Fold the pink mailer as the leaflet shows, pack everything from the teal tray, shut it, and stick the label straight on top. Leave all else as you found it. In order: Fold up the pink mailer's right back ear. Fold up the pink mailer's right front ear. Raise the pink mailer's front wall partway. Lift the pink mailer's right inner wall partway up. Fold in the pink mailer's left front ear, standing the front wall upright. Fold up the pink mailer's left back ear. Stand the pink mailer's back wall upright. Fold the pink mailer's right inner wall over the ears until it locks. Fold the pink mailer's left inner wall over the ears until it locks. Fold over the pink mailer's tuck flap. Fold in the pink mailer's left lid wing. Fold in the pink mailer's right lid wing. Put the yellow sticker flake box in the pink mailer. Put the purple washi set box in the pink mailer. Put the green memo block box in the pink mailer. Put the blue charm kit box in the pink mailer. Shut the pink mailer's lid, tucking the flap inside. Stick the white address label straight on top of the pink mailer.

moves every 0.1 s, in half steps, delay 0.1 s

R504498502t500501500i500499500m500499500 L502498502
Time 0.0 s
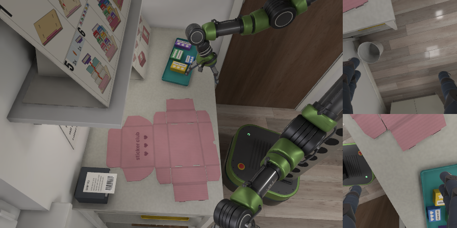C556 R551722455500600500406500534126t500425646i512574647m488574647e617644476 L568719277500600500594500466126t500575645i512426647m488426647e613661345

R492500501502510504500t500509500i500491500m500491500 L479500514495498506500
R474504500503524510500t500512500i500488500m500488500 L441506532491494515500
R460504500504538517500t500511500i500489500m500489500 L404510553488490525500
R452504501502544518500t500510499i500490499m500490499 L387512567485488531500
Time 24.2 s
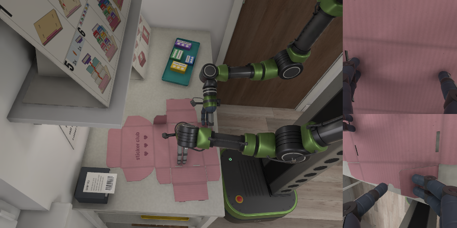C556 R557742397504588454492547588040t500471645i512528646m488528646e637686446 L526751375500600499490500600126t500575646i512426647m488426647e611677344

R499528486m500499500 Li500504501
R498506498
R499474514
R497448536i500500501m500501501 Li500503501
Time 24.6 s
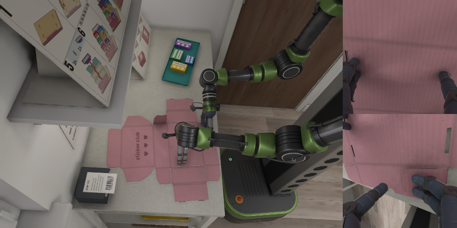C556 R557746394504588453492547588039t500471645i512527646m488527646e637686446 L526751375500600499490501600126t500575646i512426647m488426647e611677344

R494434562i500501501 Lm500505502
R493440572504500502500
R496464558511502513500 Lt500497501
R501490534520506524500
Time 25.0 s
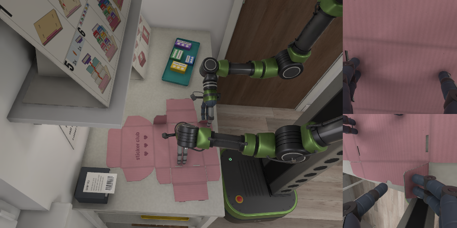C556 R556736403503589454491546588040t500471645i512528647m488529647e638686446 L526751375500600499490501600126t500575646i512426647m488426647e611677344

R505506515525508531500
R505512507527508533500
R506512505527508535500
R506514505527508535500
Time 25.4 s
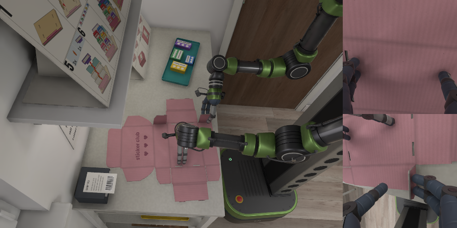C556 R556737407487593466488533594040t500471645i512528647m488529647e646686447 L526751375500600499490501600126t500575645i512426646m488426647e611677344

R505514507527510535500
R505516507527510535500
R505516507527510537500
R505516507527508537500
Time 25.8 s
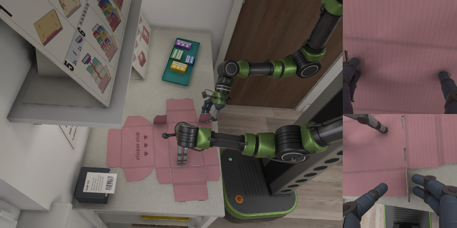C556 R557739408467593481489516598040t500471645i512528647m488529647e657685449 L526751375500600499490501600126t500575645i512426646m488426647e611677344

R505516507529508535500
R504512504525506531500
R502508502516504522500 Lt500498501
hold
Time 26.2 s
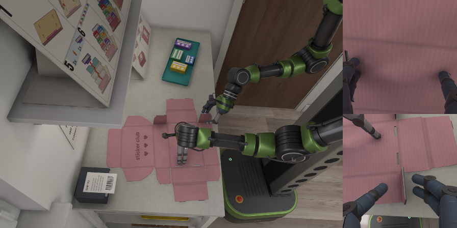C556 R557741410450586496491499600040t500471645i512528647m488529647e665683453 L526751375500600499491501600126t500575645i512426646m488426647e611677344

hold
hold
hold
Rt500505500i500494499m500494499 L504524496500500500500
R498502500 L504526498
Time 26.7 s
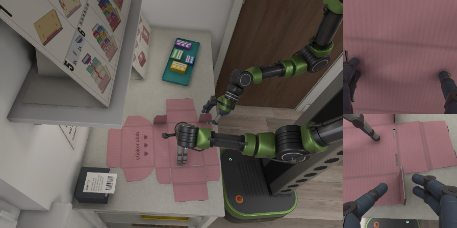C556 R557741410447585498492497600040t500471645i512528647m488529647e667683455 L526751375500600499490501600126t500575645i512426646m488426647e611677344

Rt500505500i500494500m500494500 L504528498498500500500
Rt500505500i500495500m500495500 L504530498
Rt500505500i500495500m500496500 L504532498496500498500
Rt500505500i500495500m500495500 L504534498i500503502
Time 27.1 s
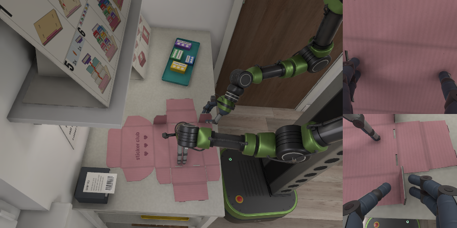C556 R558741410447585498492497600027t500477645i512521647m488522647e667683455 L526751375499600499490501600126t500575645i512426646m488426647e611677344

Rt500505500i500495500m500495500 Lt500497502
Rt500505500i500495500m500495500
Rt500505500i500495500m500495500
Rt500505500i500495500m500495500 Li500503501
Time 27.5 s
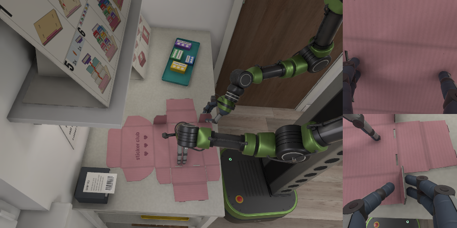C556 R558741410447585498492497600016t500483645i512516647m488516647e667683455 L526751375499600499491501600126t500575646i512426647m488426647e610676344

Rt500505500i500495500m500495500 L504534496494500497500
Rt500505500i500495500m500495500 Lt500497501
Rt500505500i500495500m500495500
Rt500505500i500495500m500495500
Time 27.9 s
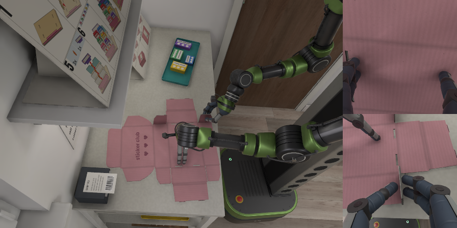C556 R558741410447585498492497600004t500489645i512511647m488511647e667683455 L526751375499600499491501600126t500576646i512426647m488426647e610676344

Rt500505500i500494500m500495500
Rt500501499i500499499m500499499
Rt500505498i500496498m500496498
Rt500509495i500493496m500493496 L504534498
Rt500511494i500491496m500492496 Lt500496502
Lm500505502
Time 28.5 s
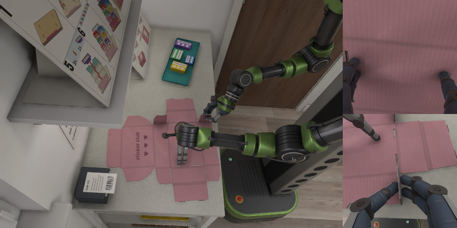C556 R558741410447585498492497600000t500492645i512508647m488508646e667683455 L526751375500600499491501600126t500576645i512426647m488426647e610676344

R494502501t500510495i500491496m500492497 Li500503501
hold
Rt500510496
Lt500495501
Li500503501
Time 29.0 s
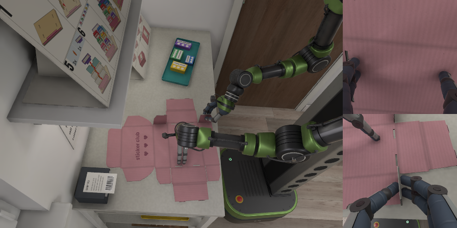C556 R557741410447585498492497600000t500492645i512508646m488508646e666683454 L526751375499600499491501600126t500576646i512426647m488426647e610676344

hold
Li500503501
R492498499
R484492498
R474488498501502492500 Lt500495503
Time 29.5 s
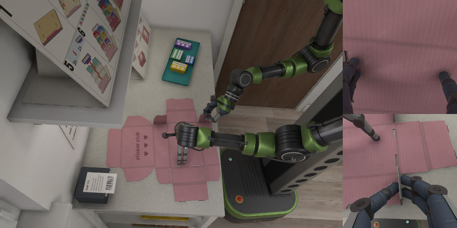C556 R557741410447585498492497600000t500492645i512508646m488508646e666683454 L526751375500600499491501600126t500575645i512426646m488426646e610676344

R466488497502502476500
R462488496503500464500
R458490496504500454500 Li500504501
R458492496505500452500
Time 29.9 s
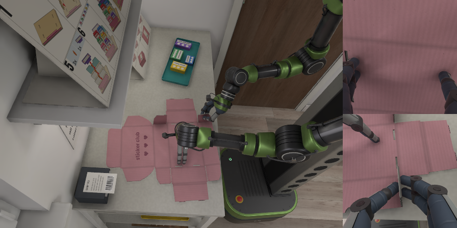C556 R554740410455589499492497600000t500492645i512508646m488508646e660685452 L526751375499600499491501600126t500575645i512426646m488426646e610676344

R456496496505500450500
R456500498505500450500 Lm500506502
R454502498505500450500 Li500503502
R456508498505500450500
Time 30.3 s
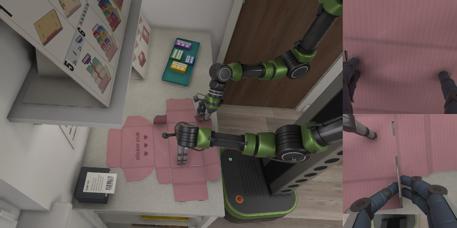C556 R550739409481598501491497600000t500493645i512508646m488508646e642686447 L526751375499600499491501600126t500575645i512426646m488426646e610676344

R458512498505500452500
R458518498504500460500
R456526496
R456534496
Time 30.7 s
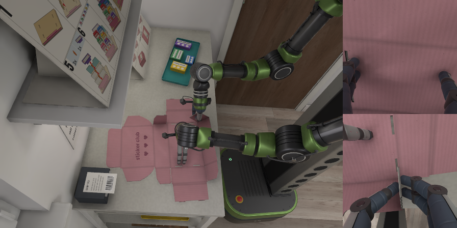C556 R544740409506600504490497599000t500493645i512508646m488508646e622684442 L526751375499600499491501600126t500575645i512426647m488426646e610676344

R460540496
R464540499
R472538499
R480530500 Li500504502
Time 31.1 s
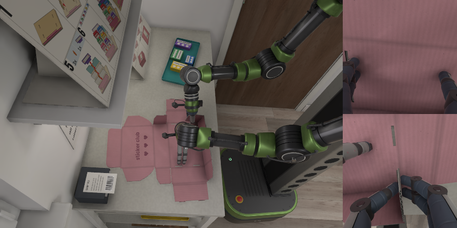C556 R538744408512599504490497599000t500493645i512508647m488508646e614682441 L526751375499600499491501600126t500575645i512426647m488426646e610676344

R488522501 Lm500506503
hold
hold
Li500504501
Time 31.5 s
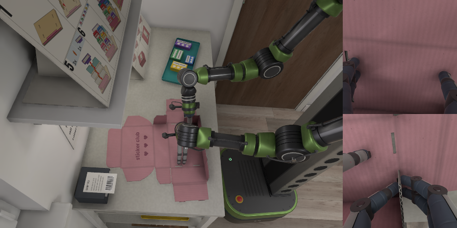C556 R536747408512599504490497599000t500493645i512508647m488508646e611681440 L526751375499600499491501600126t500575645i512426647m488426647e610676344

R496506500
hold
Li500504501
hold
R496502500 Lm500507502
Lt500494503
hold
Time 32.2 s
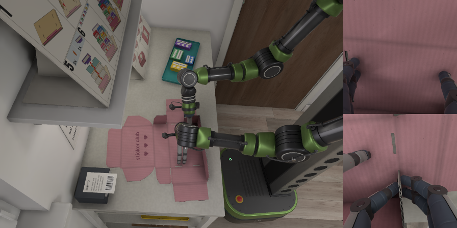C556 R536747408511599504490497599000t500493645i512508647m488508646e611681440 L526751375500600499491501600126t500575645i512426646m488426647e610676344

hold
Li500504502
Rt500506498i500493497m500494498
Rt500501499i500498499m500499499
Rt500499500i500501500m500501500 Lt500494502
Rt500498500i500503500m500502500
Rt500497500i500504500m500504500
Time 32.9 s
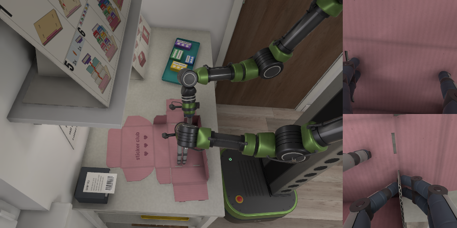C556 R536747408511599504490497599000t500492645i512509647m488509646e611681440 L526751375500600499491501600126t500575646i512426647m488426646e610676344

Rt500494500i500506500m500505500
Rt500486500i500513500m500513500
Rt500483500i500516500m500516500
Rt500486500
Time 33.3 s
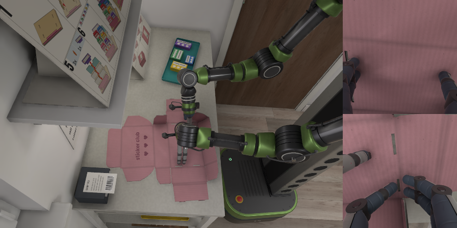C556 R536747408511599504490497599012t500485645i512515647m488514646e611681440 L526751375500600499491501600126t500575645i512426646m488426646e610676344

hold
hold
hold
R498496502
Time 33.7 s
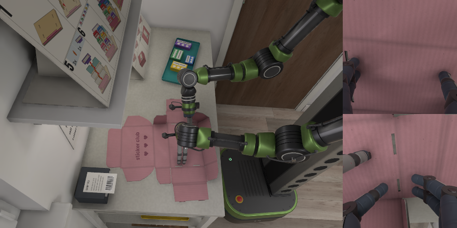C556 R536747408511599504490497599039t500472645i512528647m488527646e611681440 L526751375500600499491501600126t500575645i512426646m488426646e610676344

R496480502498500504500
R488458501495500508500
R472436501489502513500
R458432514485502515500
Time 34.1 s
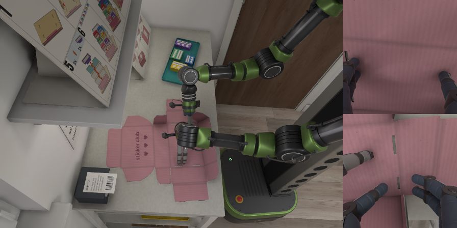C556 R535743408509600503490498599039t500471645i512528647m488528646e612682441 L526751375500600499491501600126t500575645i512426646m488426646e610676344

R457462552479500510500
R463500593476498502500 Lt500493503
R470526622472498497500
R477534634468500497500
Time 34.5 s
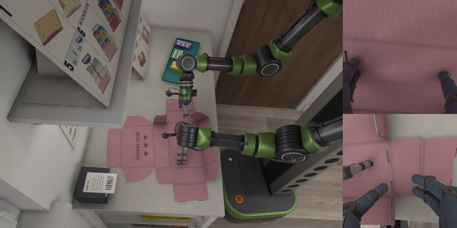C556 R529737416504600491490509599039t500471645i512528647m488528646e611681444 L526751375500600499491501600126t500575645i512426646m488426646e610676344

R485532637466502501500 Lm500508503
R492528626466502503500 Li500505502
R496518588476502504500
hold
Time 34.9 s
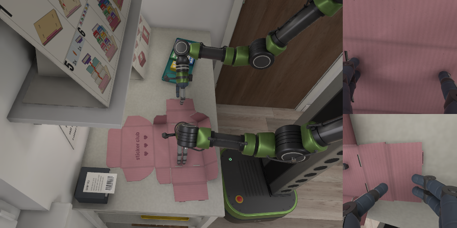C556 R527742437503596472491528596039t500471645i512528647m488528646e607680452 L526751375500600499491501600126t500575645i512426646m488426646e610676344

hold
hold
hold
R496520498 L506532497
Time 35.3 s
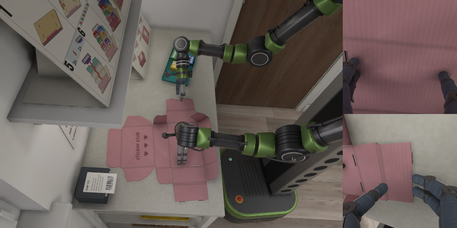C556 R527743441503595469491531595039t500471645i512528647m488528646e606679455 L526751375500600499491501600126t500575646i512426646m488426646e610676344

R496536496 L506530497m500508504
R496542496
R499534494
R499522492 Li500505502m500508503
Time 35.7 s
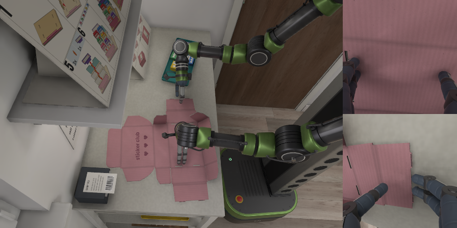C556 R527747440503595469491531595039t500471645i512528647m488528646e605678455 L526751375500600499491501600126t500575646i512426647m488426647e610677344

R499512488
R500504484
R502502482 Li500505502m500508502
R501500486
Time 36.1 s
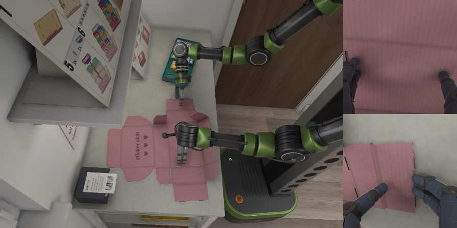C556 R527749438503595469491531595039t500471645i512528647m488528646e604678455 L526751375500600499491501600126t500575646i512426647m488426647e610676344

R501500492
R501494494
R501486494i500497500
R501474492m500497500
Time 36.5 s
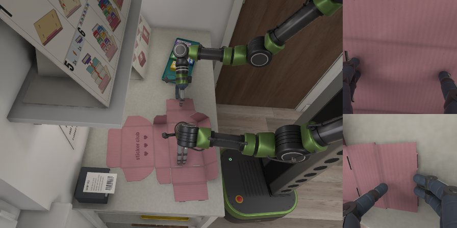C556 R527748437502595470491530595042t500471645i512531647m488531647e605679454 L526751375500600499491501600126t500575646i512426647m488426647e611677344

R501466490i500496499m500496499
R502460484i500495499m500495500
R502458480i500494498m500494499
R503460472i500493498m500493499
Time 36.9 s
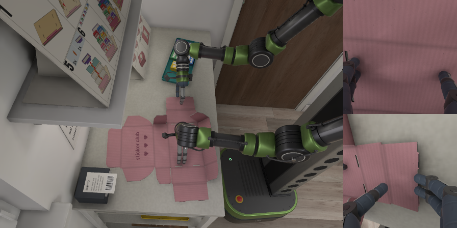C556 R527743436502595470491530595043t500471645i512532647m488532647e607679454 L526751375500600499491501600126t500575646i512426647m488426647e611677344

R503462466i500492499m500492499
R502466460i500498500m500490498
R502470456i500502501m500487498
R503476452m500485497
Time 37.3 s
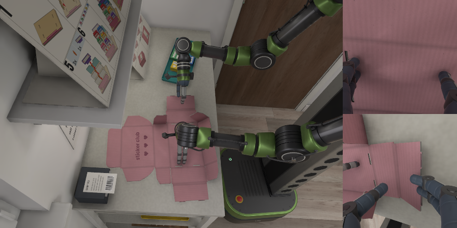C556 R527736432503595470490530595042t500471645i512525646m488535648e608680452 L526751375500600499491501600126t500575646i512426647m488426647e611677344

R504480454m500484497
R504490456m500484497
R503496466m500488498
R499488488m500502501
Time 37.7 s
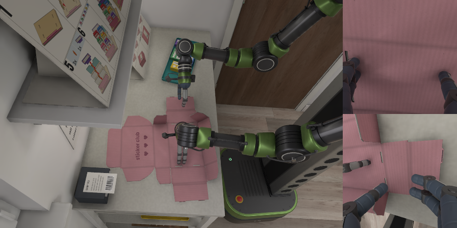C556 R528733425503595470491530595036t500471645i512527647m488521645e610681450 L526751375500600499491501600126t500575645i512426647m488426647e611677344

R497482512m500507502
R494486544m500508502
R491500567m500505501
R491522569
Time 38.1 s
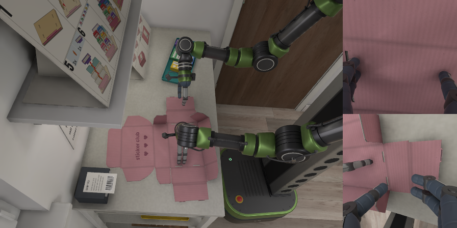C556 R528731427503595469491531595038t500471645i512527647m488526646e610681450 L526751375500600499491501600126t500575645i512426647m488426647e611677344

R492540560m500502500 Lm500507503
R493552548
R494554542
R495540528 Li500504501
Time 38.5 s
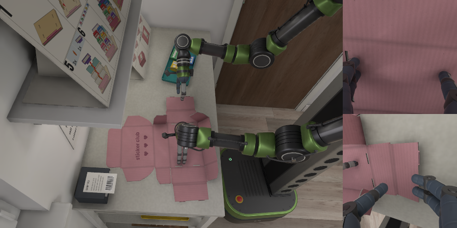C556 R527737437503595469491531595039t500471645i512527647m488528646e608680453 L526751375500600499491501600126t500575645i512426647m488426647e611677344

R498524516
hold
hold
hold
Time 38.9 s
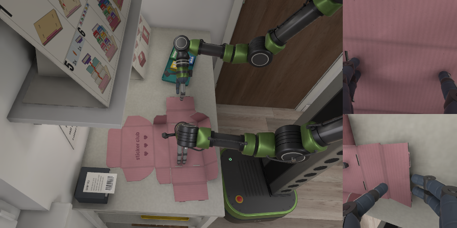C556 R527741440503595469491531595039t500471645i512527647m488528646e606679455 L526751375500600499491501600126t500575645i512426646m488426647e611677344

Lm500507502
Lt500492502i500504502
hold
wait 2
R500530498 L506528497t500493503
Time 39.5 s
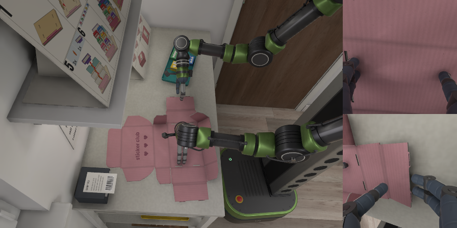C556 R527741440503595469491531595039t500471645i512527647m488528646e606679455 L526751375500600499491501600126t500575645i512426646m488426646e610676344

R501556492 Lt500493504
R503556472494500499500 Lm500508503
R503534448488500499500
R505510426482500498500
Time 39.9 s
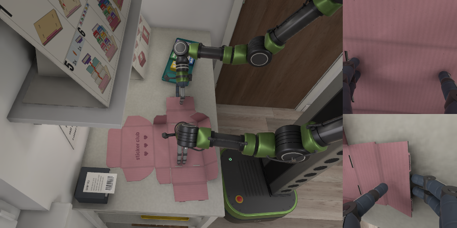C556 R527747438503595468491532594039t500471645i512527647m488528646e605679455 L526751375500600499491501600126t500575645i512426647m488426646e611677344

R508498416478500498500
R509480433477500506500 Li500505502
R506462454479500514500
R507448469478500520500
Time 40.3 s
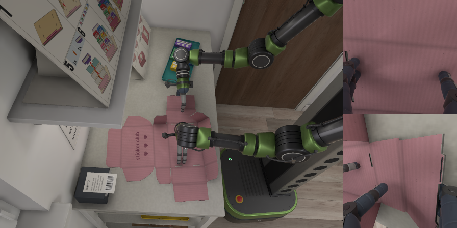C556 R528746426502590457490543590040t500471645i512528647m488528646e606679452 L526751375500600499491501600126t500575646i512426647m488426646e611677344

R509440471478498522500
R510440463478498522500m500498500
R510442455478496522500i500497499
R511452447480496522500i500496499
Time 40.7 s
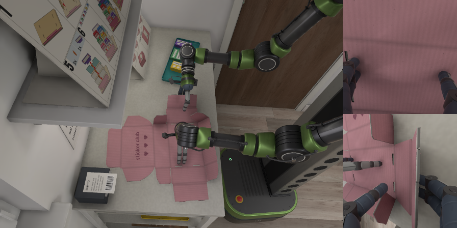C556 R530737421492584447484551584041t500471645i512530647m488529646e613682451 L526751375500600499491501600126t500575646i512426647m488426646e611677344

R512460443480496522500
R510472443483496514500i500496499m500498500
R507476446 Lm500507504
R502454460496500504500i500497500
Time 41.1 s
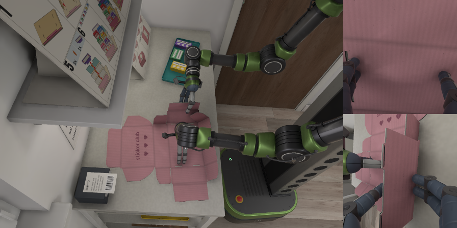C556 R531730412484577438476558578040t500471645i512528646m488529646e620684449 L526751375499600499491501600126t500575646i512426647m488426646e611677344

R500426476504502500500m500498500
R497404494512504499500i500500501m500497500
R496402504519504494500i500502500 Lt500493502m500508502
R500416502527506493500i500502500
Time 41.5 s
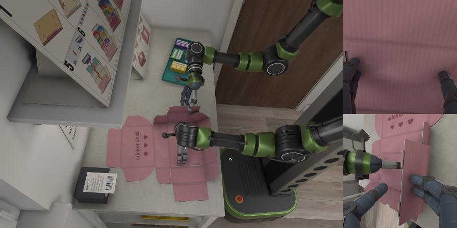C556 R532718408484579441477555580039t500471645i512526647m488528647e622684448 L526751375500600499491501600126t500575646i512426647m488426648e610676344

R503434492529508491500m500498500
R505460488523506494500
R503480492m500501499
Rm500502500 Lm500507502
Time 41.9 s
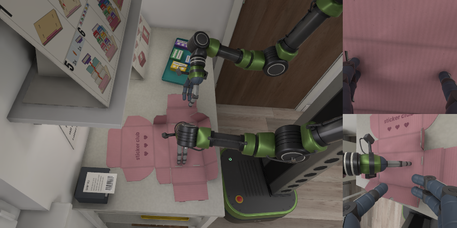C556 R532708408485587453482544588038t500471645i512528646m488526647e621684447 L526751375500600499491501600126t500575645i512426647m488426647e610676344

hold
R498500500500500498500 Li500504501
Lt500492503
Lt500492504
hold
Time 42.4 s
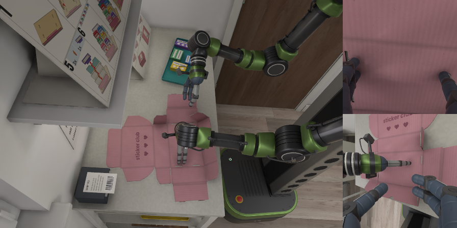C556 R532708408485588454482543588039t500471645i512528646m488528647e621684447 L526751375500600499491501600126t500575645i512426646m488426646e611677344

R502512496507502495500t500491500i500509500m500509500 L506520497t500488502i500510501m500511501
R507528489516506483500t500483500i500517500m500517500 L506508499t500487500i500513500m500513500
R514540481525510474500t500475500i500524500m500524500 L506484499496498500500
R518546476529514467500t500473500i500527500m500527500 L506454497500498500500t500485501i500515501m500515501
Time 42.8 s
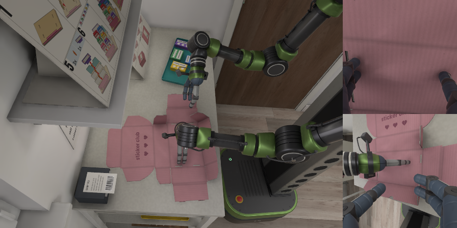C556 R533709407488589457484541590053t500464645i512534647m488534647e621684447 L526751375500600499491501600126t500574644i512429646m488429646e611677344

R524544476531516467500t500472500i500524500m500529499 L492444477508496501500t500485502i500514501m500514501
R529542475533518469500t500478500i500523499m500523499 L469456445514494503500t500487500i500513500m500513500
R529538475535518471500i500516499m500515499 L462472412516492504500t500488500i500512500m500512500
R527536474537520471500t500493500 L477470387516492506500t500489500i500512500m500512500
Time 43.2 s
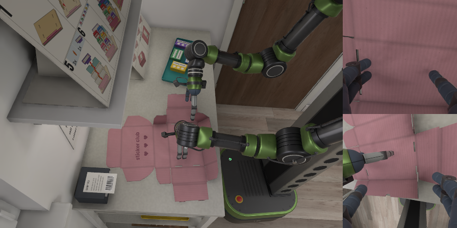C556 R536717404502596473498527596117t500432646i512565647m488567647e619684444 L525745372500600502489498599093t500556646i512447647m488447647e612678342

R522534476537522473500i500503500 L511460381516496506500t500488500i500512500m500512500
R525532474537524475500t500499500 L545450384512498505500t500488500i500512500m500512500
R527528474536524479500 L576446397510502505500t500488500i500512500m500512500
R529526473538526482500 L597446411506504505500t500488500i500512500m500512500
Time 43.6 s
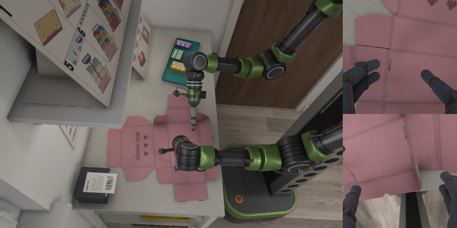C556 R540723400515599492513506599126t500425646i512574646m488574646e617683441 L524739354496599510486489598065t500542646i512460647m488460646e615679335

R527522472538528486500 L612450426504506504500t500497500i500502500m500502500
R525520470537530490500 L622456439500508504500t500493499i500505499m500505499
R523518468537530492500 L631466456500508504500t500499500i500501500m500501500
R524516464537532495500 L637476473500508504500t500495499i500504499m500504499
